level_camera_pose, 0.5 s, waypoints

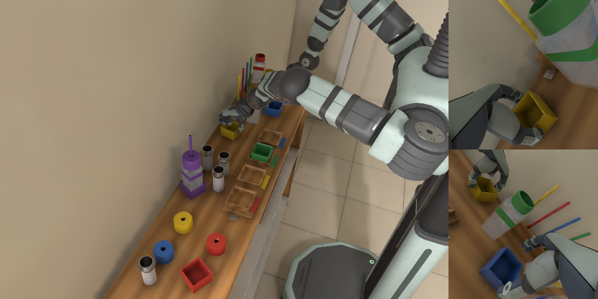R 211 809 1164, 0 100 1, -94 -1 35, 74, tips 13 -4 104, 20 82 105, 5 83 105, -8 34 55. L 46 844 1028, -2 100 0, 80 1 -60, 53, tips 13 -8 104, 20 -74 106, 5 -74 105, -8 -34 51. Base. Camera 875, 1 68 73, 100 -2 0
R553702541500600501406499535074t500500500i500500500m500500500r500500500 L512711507498600500580501440053t500500500i500500500m500500500r500500500 B500500500

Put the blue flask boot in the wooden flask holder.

R553702541500600501406499535075m500501500r500500499 L514700494499600499583501444038t501487499i500505500m500507499r500499497
